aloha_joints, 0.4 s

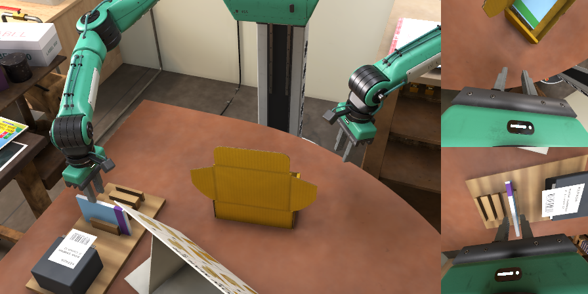R joints 73 27 -78 47 77 -82 -64, 776 -311 157, 0 0 -100, 99 -11 0, 25. L joints 91 59 -110 111 89 -64 -5, 532 282 202, 2 -17 -99, -83 -56 8, 32. Torso joints 704. Base. Camera 1429 283 1011, -70 -26 -67, -29 96 -7
[1.596, 1.029, -1.915, 1.933, 1.556, -1.120, -0.090, 0.29, 1.274, 0.477, -1.369, 0.829, 1.337, -1.436, -1.125, 0.22, 0.704, 0.000, 0.000, 0.000]

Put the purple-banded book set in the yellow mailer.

[1.596, 1.028, -1.915, 1.931, 1.557, -1.120, -0.091, 0.29, 1.259, 0.466, -1.369, 0.809, 1.327, -1.415, -1.133, 0.22, 0.704, 0.000, 0.000, 0.000]
